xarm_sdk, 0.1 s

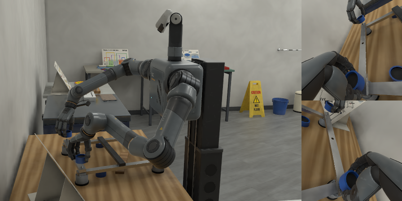R 521 -383 122, 2 -4 -100, 59 81 -2, 44, tips 17 16 123, 26 77 125, 6 77 125, -15 70 121. L 467 -8 126, 1 -1 -100, -62 79 -1, 45, tips 17 -15 124, 26 -76 125, 6 -77 125, -15 -69 121. Base. Camera 546 1445 712, -25 -94 -22, -97 25 3
right.set_servo_cartesian([521.3, -382.6, 122.4, -178.6, 2.2, 144.1])
right.set_gripper_position(392)
right.move_thumb(16.6, 16.4, 123.4)
right.move_index(26.3, 77.0, 124.9)
right.move_middle(5.6, 77.5, 124.5)
right.move_ring(-14.7, 70.4, 121.0)
left.set_servo_cartesian([467.1, -7.9, 125.8, -179.2, -0.2, -141.9])
left.set_gripper_position(398)
left.move_thumb(17.3, -15.0, 123.8)
left.move_index(26.2, -76.3, 125.1)
left.move_middle(5.6, -76.6, 124.8)
left.move_ring(-14.6, -69.4, 120.7)
base.move(0.0, 0.0, 0.0)

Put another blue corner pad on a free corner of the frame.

right.set_servo_cartesian([521.1, -382.6, 122.5, -178.6, 2.2, 144.1])
right.set_gripper_position(259)
right.move_thumb(17.9, 30.3, 121.4)
right.move_index(25.3, 67.9, 123.7)
right.move_middle(5.6, 72.5, 123.6)
right.move_ring(-14.9, 70.3, 121.0)
left.set_servo_cartesian([466.8, -7.9, 126.8, -179.2, -0.2, -141.9])
left.set_gripper_position(263)
left.move_thumb(18.5, -27.1, 122.6)
left.move_index(26.2, -69.2, 124.1)
left.move_middle(5.6, -71.4, 123.8)
left.move_ring(-14.9, -69.4, 120.7)
